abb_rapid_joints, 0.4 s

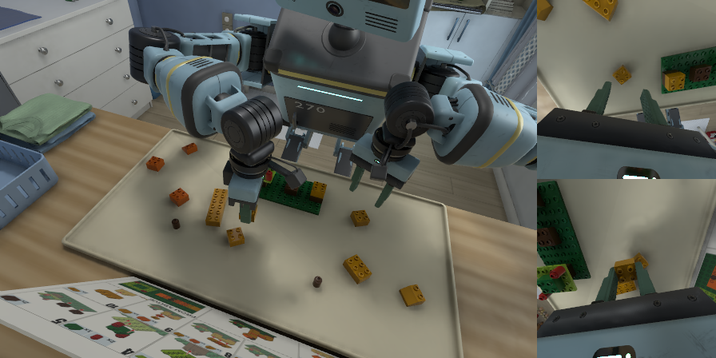R joints 143 22 -96 89 -76 91 -31, 553 -80 85, 1 -1 -100, 99 13 1, 31. L joints 139 40 -84 122 105 -97 59, 425 144 95, 0 -1 -100, -40 -92 1, 52. Torso joints 242. Base. Camera 888 47 552, -67 -18 -72, -32 94 6
T_ROB_R: MoveAbsJ [142.8,21.6,-96.0,88.6,-75.9,90.8,-31.4], vmax, fine, tool0;
T_ROB_R: g_MoveTo 30.6;
T_ROB_L: MoveAbsJ [138.6,40.1,-83.5,121.7,105.2,-96.6,59.3], vmax, fine, tool0;
T_ROB_L: g_MoveTo 51.9;
Set_torso [242.4];
Set_base [0.0,0.0,0.0];

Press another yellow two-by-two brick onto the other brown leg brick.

T_ROB_R: MoveAbsJ [146.1,21.0,-94.7,106.2,-72.5,87.8,-10.1], vmax, fine, tool0;
T_ROB_R: g_MoveTo 0.0;
T_ROB_L: MoveAbsJ [140.5,45.7,-86.7,118.8,104.9,-96.3,80.5], vmax, fine, tool0;
Set_torso [241.2];
